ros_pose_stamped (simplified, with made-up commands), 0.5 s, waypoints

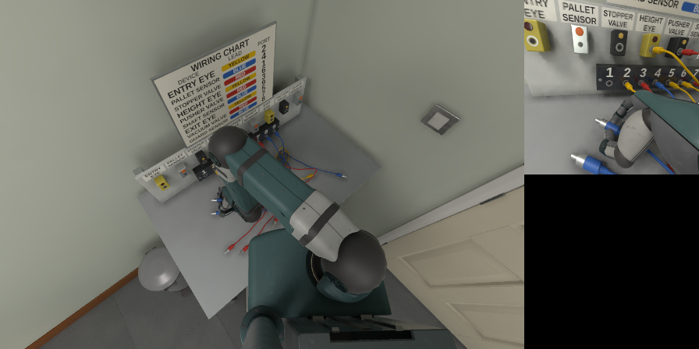R 373 356 16, -3 61 -79, 99 12 6, 3, tips 18 34 105, 18 59 108, 6 44 68. Camera 5 172 941, 47 -1 -88, -2 -100 0
pose: {position: {x: 0.3727, y: 0.3562, z: 0.0160}, orientation: {x: -0.619, y: -0.716, z: -0.233, w: 0.222}}
gripper: {position: 0.0027}
thumb: {thumb_x: 0.0178, thumb_y: 0.0338, thumb_z: 0.1054}
index: {index_x: 0.0183, index_y: 0.0590, index_z: 0.1079}
middle: {middle_x: 0.0062, middle_y: 0.0439, middle_z: 0.0676}

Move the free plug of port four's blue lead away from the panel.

pose: {position: {x: 0.2874, y: 0.3403, z: 0.0228}, orientation: {x: -0.544, y: -0.800, z: -0.167, w: 0.190}}
gripper: {position: 0.0000}
thumb: {thumb_x: 0.0186, thumb_y: 0.0370, thumb_z: 0.1039}
index: {index_x: 0.0193, index_y: 0.0530, index_z: 0.1049}
middle: {middle_x: 0.0062, middle_y: 0.0449, middle_z: 0.0627}
